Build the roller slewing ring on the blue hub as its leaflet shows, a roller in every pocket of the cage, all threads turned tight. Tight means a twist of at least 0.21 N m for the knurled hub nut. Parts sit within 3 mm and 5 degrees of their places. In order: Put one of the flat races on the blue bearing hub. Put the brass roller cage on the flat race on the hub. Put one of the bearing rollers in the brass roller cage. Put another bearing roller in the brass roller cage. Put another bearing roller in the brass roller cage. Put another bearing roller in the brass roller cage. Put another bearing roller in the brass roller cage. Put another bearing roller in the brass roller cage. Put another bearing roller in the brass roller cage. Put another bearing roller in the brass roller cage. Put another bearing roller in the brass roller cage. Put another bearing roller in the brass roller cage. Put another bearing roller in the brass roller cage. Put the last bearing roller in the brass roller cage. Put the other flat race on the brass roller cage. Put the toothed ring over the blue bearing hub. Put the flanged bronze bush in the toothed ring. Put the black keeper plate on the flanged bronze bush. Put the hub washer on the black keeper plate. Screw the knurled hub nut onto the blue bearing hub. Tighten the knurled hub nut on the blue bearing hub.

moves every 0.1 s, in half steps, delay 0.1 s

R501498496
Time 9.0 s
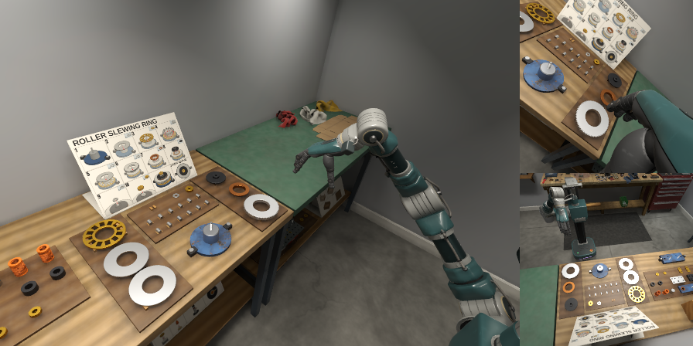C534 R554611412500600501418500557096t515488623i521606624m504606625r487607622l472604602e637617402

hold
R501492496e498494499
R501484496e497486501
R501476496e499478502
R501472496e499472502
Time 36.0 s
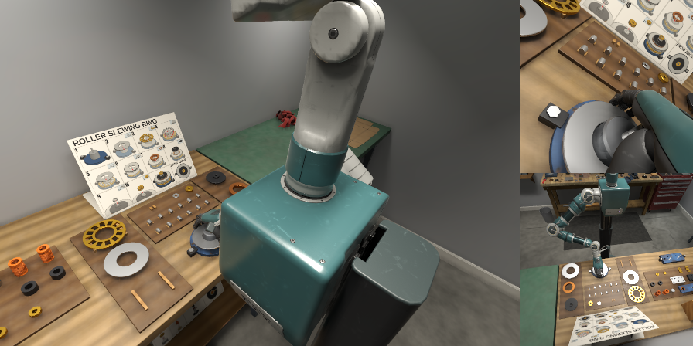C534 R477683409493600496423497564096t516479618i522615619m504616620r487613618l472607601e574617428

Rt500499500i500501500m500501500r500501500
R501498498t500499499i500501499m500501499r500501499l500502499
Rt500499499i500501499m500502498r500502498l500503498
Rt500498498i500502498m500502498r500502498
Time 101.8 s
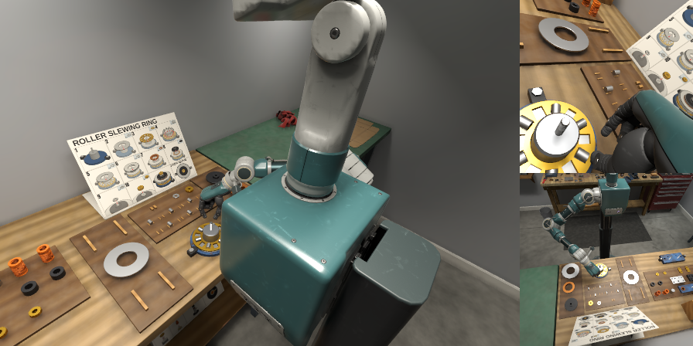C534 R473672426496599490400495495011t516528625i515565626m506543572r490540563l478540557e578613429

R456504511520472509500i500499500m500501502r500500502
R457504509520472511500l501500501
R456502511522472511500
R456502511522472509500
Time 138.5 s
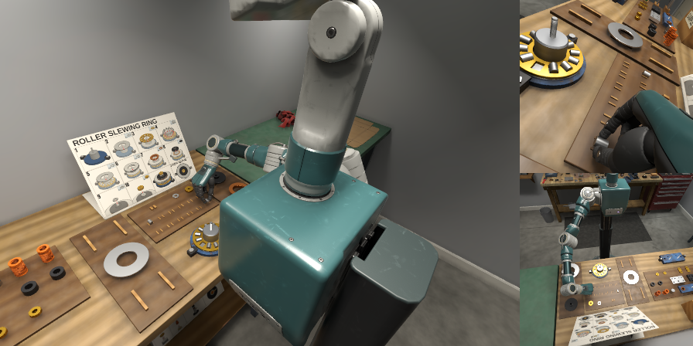C534 R467679456515598486436500424002t515535625i516560626m507544567r490541559l479541554e535613433

R519488466506534500500m500500501
R518492464506538502500e593506505
R517496461504540501500e588500501
R517496461504538501500
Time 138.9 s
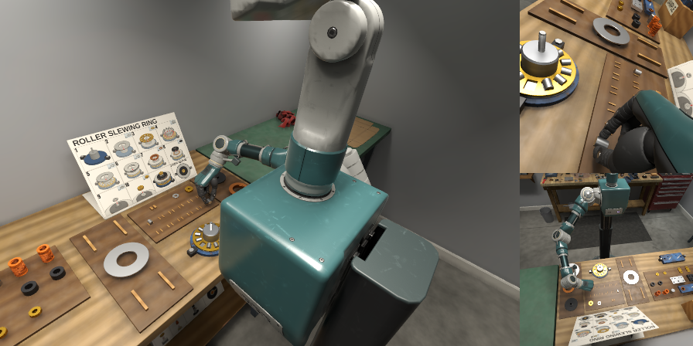C534 R470677450512598487419502441002t515535624i516560626m507544568r490542560l478541555e554614434

R516496463506538502500
R516496463506540502500
R517496461506540502500
R518496464506538502500
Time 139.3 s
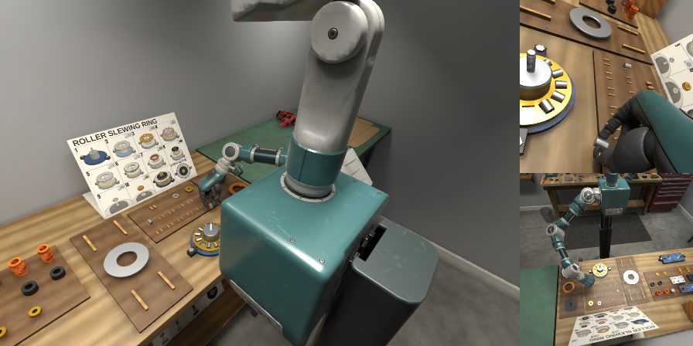C534 R473676443508599488406503466002t515535624i516560626m507544568r490542560l478541555e569612432

R516496463506538502500
R516496463504540501500
R517496461504540501500
R517496461506538502500
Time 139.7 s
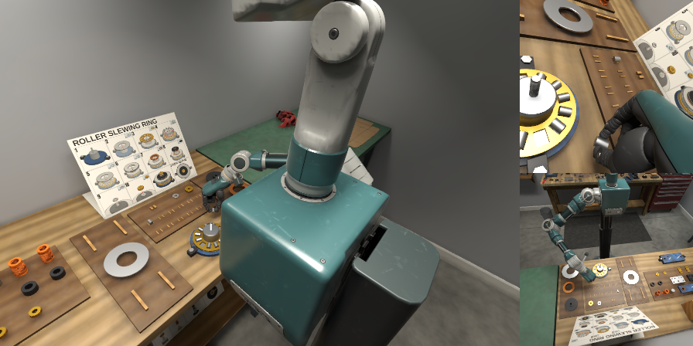C534 R477676436504599490400503494002t515535624i516560626m507544568r490542560l478541555e579608431

R517496461506538502500
R517496461506540500500
R516496463504540499500t501505499i501494498
R514496463504540501500t501506499i501493498
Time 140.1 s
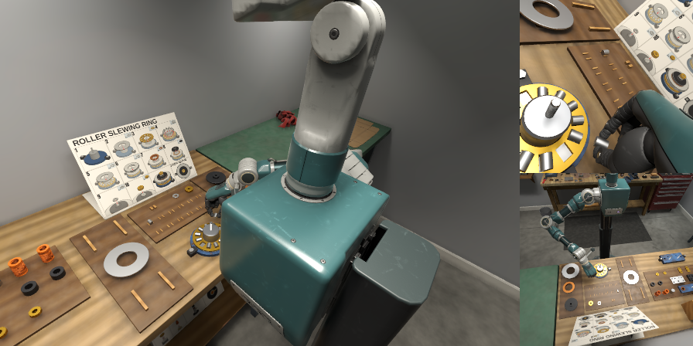C534 R480675428501600494402502521002t515535624i516560626m507544568r490542560l478541555e585609428

R514496463506538502500m500500499r499500499l500500499
R514498464506536500500i501495498
R511504472506530500500i501494498
R506510481504520501500
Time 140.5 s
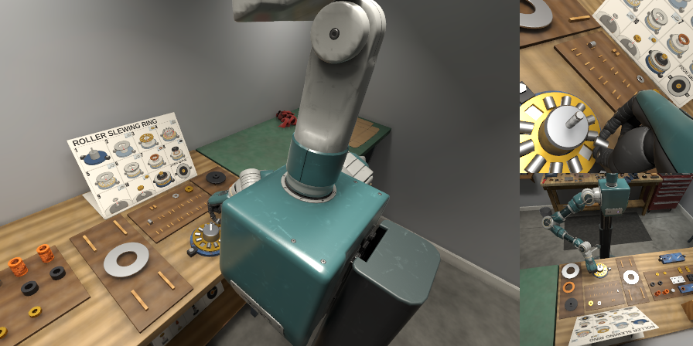C534 R483674421499600498411500546002t515534625i516559625m507544567r490542559l478541554e587614424

R504510489502510501500t501505499i501495499
Rm500500501
Rr500500501l501500501
hold
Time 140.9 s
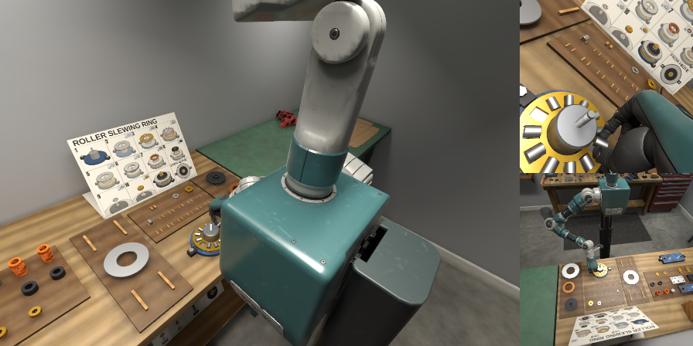C534 R484676420498600499415499552002t515534625i516559626m507544567r490542559l478541554e587616423

R501500498
R503506499500502500500
R506512500502504501500
R504512499
R501508498
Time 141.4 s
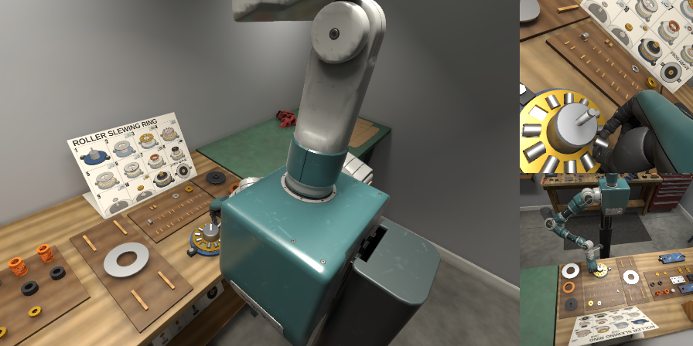C534 R484678420498600500416498553002t515534625i516559626m507544568r490542560l479541555e588617422

R498502493
R497500491
R498500493492500504500
R501502498484500510500
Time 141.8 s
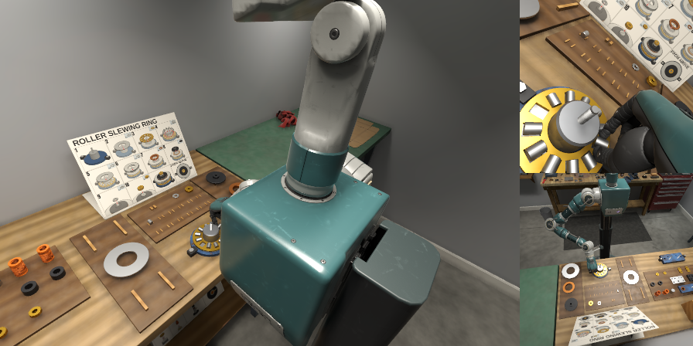C534 R484678420498600499416498554002t515535625i516559626m507544568r490542560l479541555e588617422

R504502501479502512500l500499500
R504502501482502511500t502504499i500496499m499500501r500500501
R502502501489500507500
Rt502503499i500496499l501500501
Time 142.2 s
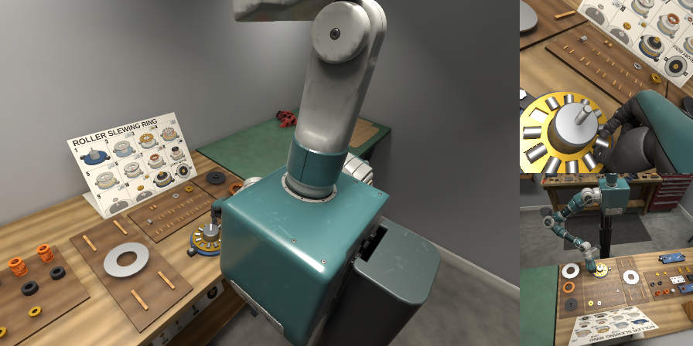C534 R484679420490599487416499554002t515535625i516559626m506544568r490541561l478540555e591613422

Rm500500501
Rt501503499i500497499r500499501
Rt501502499m500500501
Rt500501500i500499500r500500499
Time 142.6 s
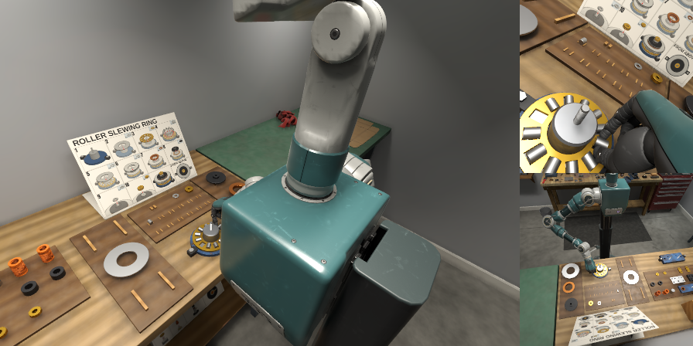C534 R484679420489598486416498554002t515535625i516559626m506544569r490541562l479540556e591613422

Rt500499500i500501500m500500499r500501499
Ri500502500m500500499
Rt500498500i499503500
Rt500497500i499504500
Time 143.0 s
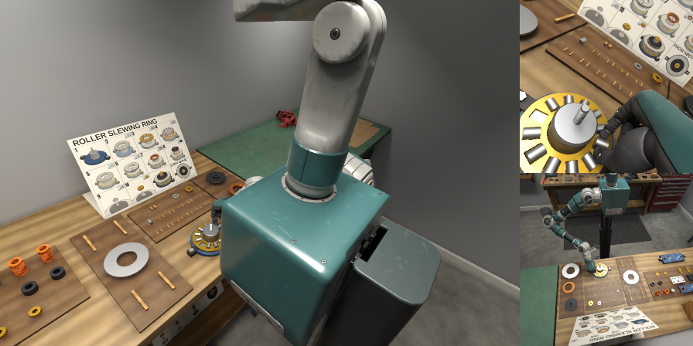C534 R484679420489598486416498554003t514534624i516560625m506544569r490542561l479540556e591613422

Rt501493500i499507500m500500501r500500501
Rm500500502r500500502l500500502
Rt501492501i499507501r500499503
Rt501492501i499507501m500500502r500499503
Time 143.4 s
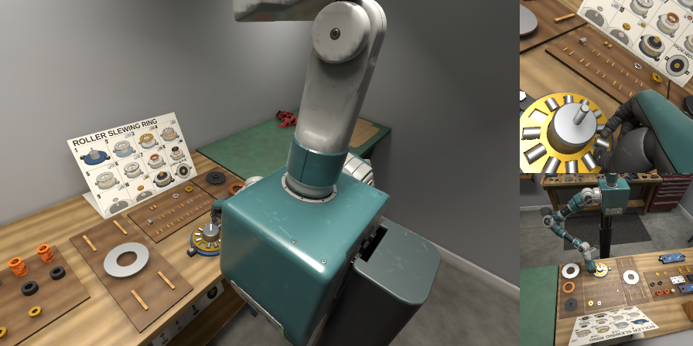C534 R484679420489598486416498554005t515533623i516561624m506544570r490541563l479540557e591613422

R499498496t501492501i499508501m500500502r500499503l500500501
R503484499t501491501m500500502l500500501
R501466503501498498500t501491502i499508502m500500502
R488464505504490499500t501493502i499504501m500500502l500499501
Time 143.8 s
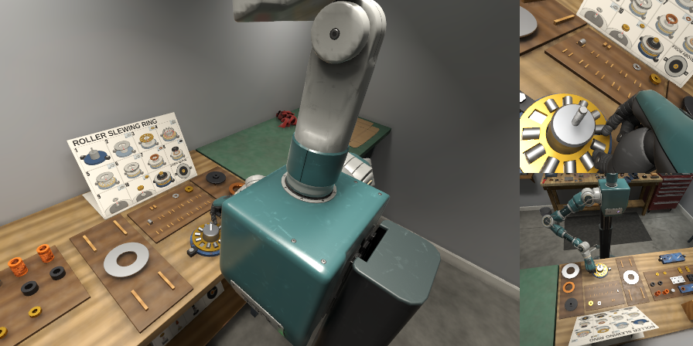C534 R484676421490599486416499554016t515526624i515568626m506544573r490540566l478540559e591611423

R472472503510480501500t500502500i500497500
R458486499516472503500t499505499i500495499
R449496496518466504500
R445502495518464504500
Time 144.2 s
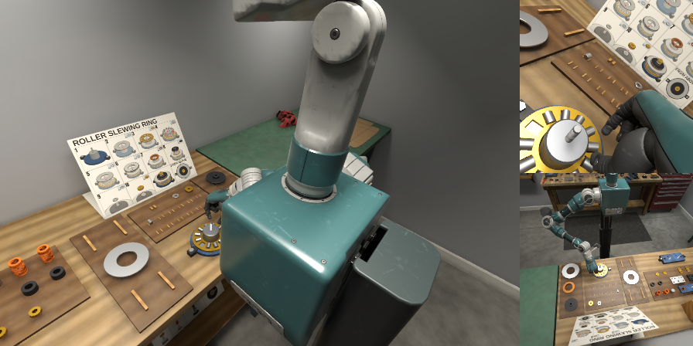C534 R477672422490599494407493537012t515528624i515566625m506544574r490540566l478539559e586613426

R445502495518466504500
R447502496520466504500t500501500i500499500
R447502496520464504500
R447504496520464504500
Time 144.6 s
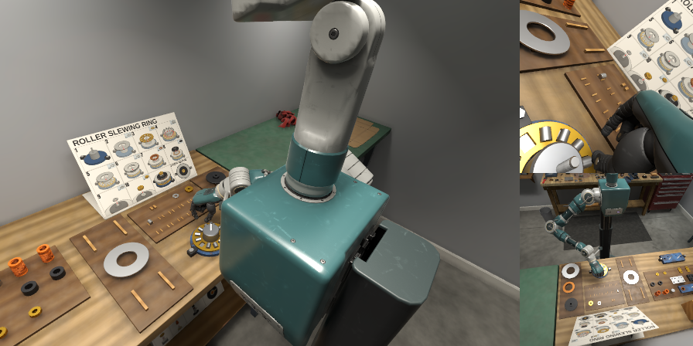C534 R465673422489599505401488511011t515529624i515565625m506544574r490540566l478539559e576616428

R447502496518466504500
R447502496518466504500
R447502496518466504500e448492517
R447504496518464504500e446490516
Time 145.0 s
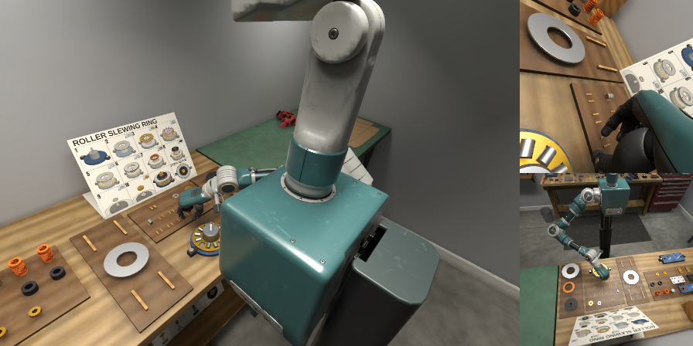C534 R454674422484598514402486485010t515529624i515565625m506544574r490540566l478539559e566617430

R447502496520464504500
R447502496520464504500
R447502494518466504500
R447502496518466504500
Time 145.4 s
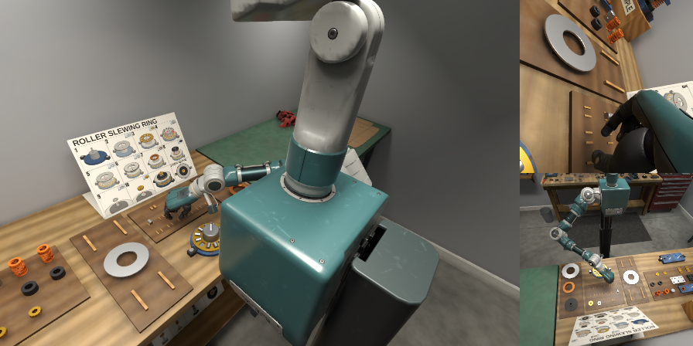C534 R442674422477595522410488458010t515529624i515565625m506544574r490540566l478539559e554616433

R449504496518464502500
R448504498520464504500
R447504496520464504500
R449504496518464504500
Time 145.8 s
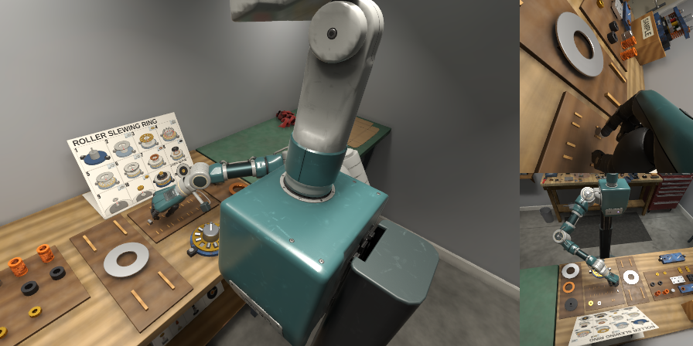C534 R431675422469591528424493436010t515529624i515565625m506544574r490540566l478539559e542614433

R449502496518466504500
R463512497514476502500
R478520495510484501500
R492518498
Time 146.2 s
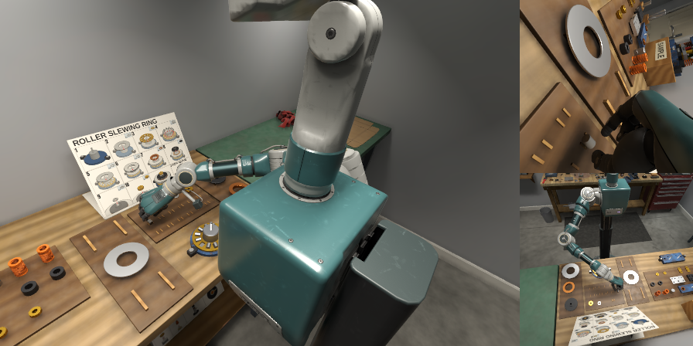C534 R422678422462588530437499422010t515529624i515565625m506544574r490540566l478539559e533614432

R499506497
hold
hold
R499514496t500502500i500498500
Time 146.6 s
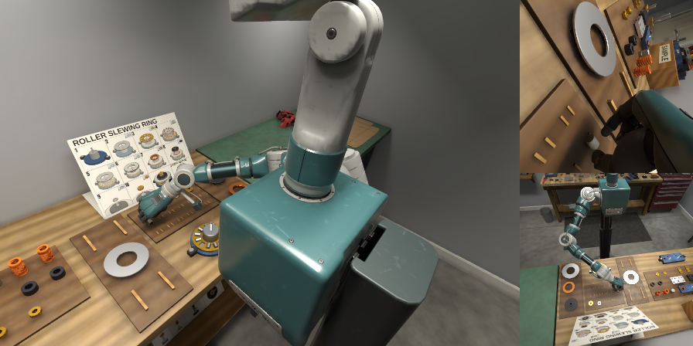C534 R422679422462587530438500422010t515529624i515565625m506544574r490540566l478539559e533614431

R499526496500502500500t500504500i500495500
R501522496
R503510499t500504500i501495500
Rt500504500
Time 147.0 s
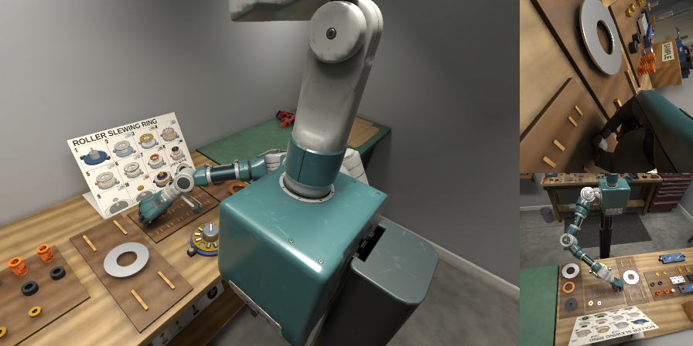C534 R422682422462587530437499422005t515533624i515561626m506544574r490540566l478539559e532616430

Rt500501500l501500500
Rt501505499i501493498m500500498r500500498l501500499
Rm500500497r500500497l501500497
Rt501506498i501493498m500500497
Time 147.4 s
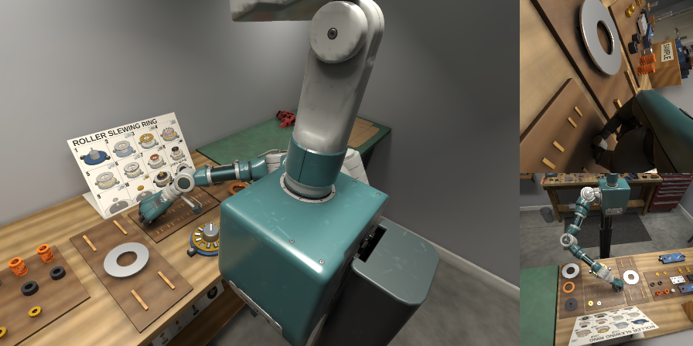C534 R422682422462587530437499422003t515534624i516559625m506544573r490540565l479539558e532616430

R501502496m500500497r500500497
Rm500500497r500500497l500501498
R501498496m500500497
R501484496
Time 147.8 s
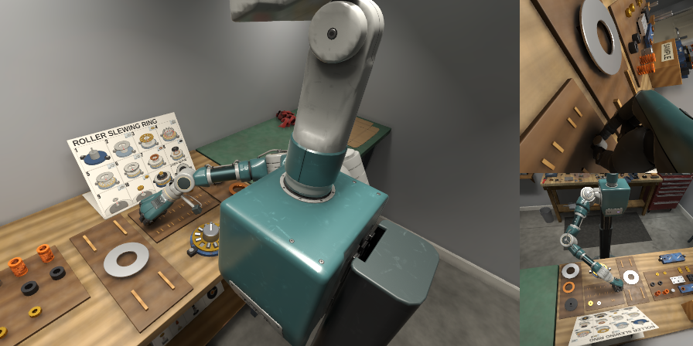C534 R422682422462587530437499422003t515534624i516558625m507544569r490540561l479540555e532616430

R503472497500502500500i501496499m500500497r500501498l500501499
R515470492498512499500t501505499m500500499r500501499
R533480483496524499500
R541488476496534499500
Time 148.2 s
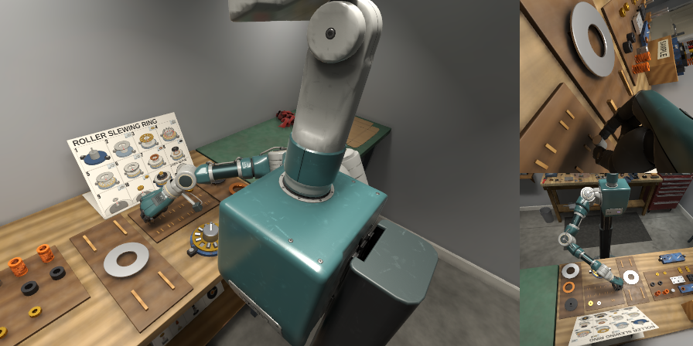C534 R425677421465588532431499428003t515534624i516559626m507544567r490541560l478541554e537614432

R546494475494538498500t500504499
R546496475494538498500
R545496477496540499500
R543496476496540501500
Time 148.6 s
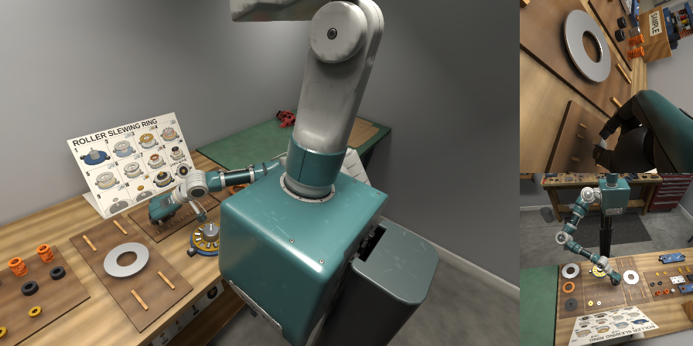C534 R435677416475590537414497449003t515534624i516559626m507544567r490541560l478541554e546620430

R545496477496540501500
R547496479494540498500
R545494479494540498500
R545496479496538499500
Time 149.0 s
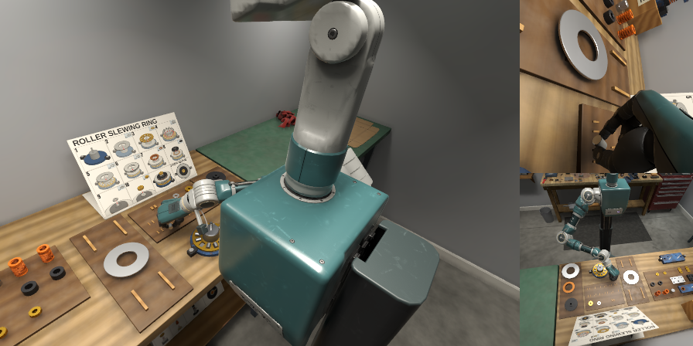C534 R445676412486591538403496476003t515534624i516559626m507544567r490541560l478541554e554627425

R545496477496538499500
R545496477496538499500
R545496477494538498500e516522478
R545496477494540498500e514520477
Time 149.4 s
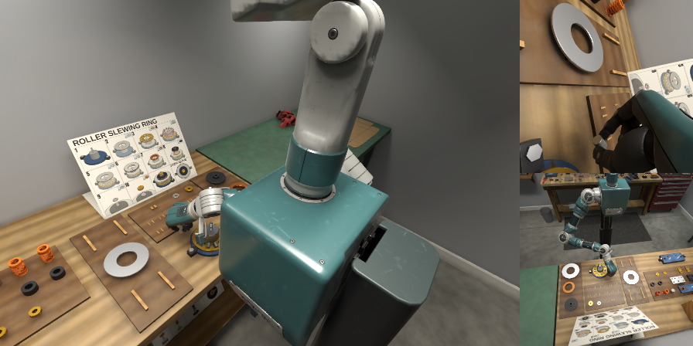C534 R455675408497593537400496503003t515534624i516559626m507544567r490541560l478541554e558633419

R545496477494540498500t501505499i500495499
R543496476496538499500t501506498i500494498
R545496479496538499500m500500499r500501499
R545496479494538498500i501494498
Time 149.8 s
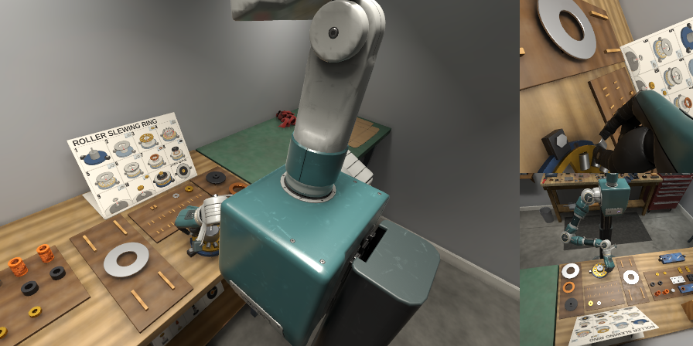C534 R465674404507594533405497531002t515534624i516558626m507544567r490541560l478541554e561638413

R544498481494536498500
R535504484496528499500
R523512488499518497500
R509510492501510498500t501505499i501495499
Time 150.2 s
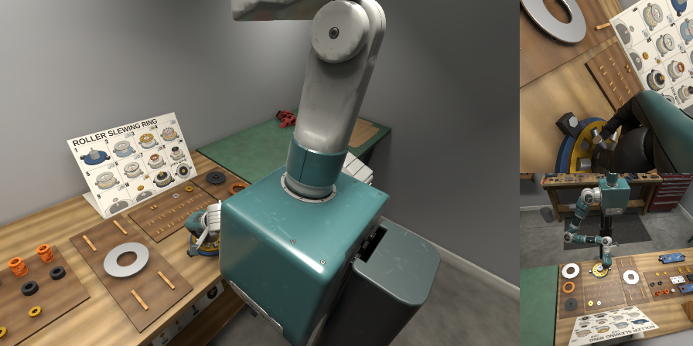C534 R472675401514595527413499550003t515534624i516558625m507544567r490542559l478541554e563642408

Ri501496499
Rm500500501r500500501
hold
Rl501499501
R497506497503500499500
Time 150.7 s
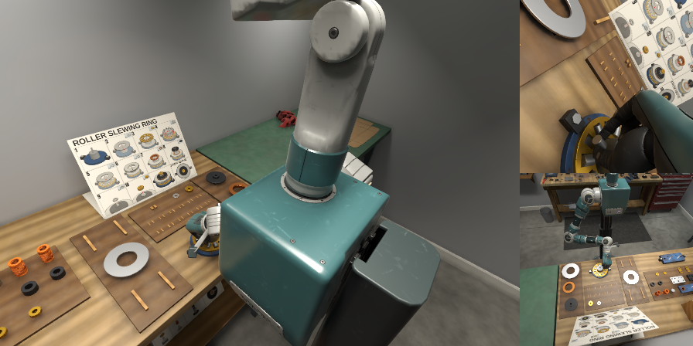C534 R472676400515595527414499552003t515534624i516559626m507544567r490542560l479541554e562642407

R495512496503502497500
R496512494503502497500
R497508497
R502504501
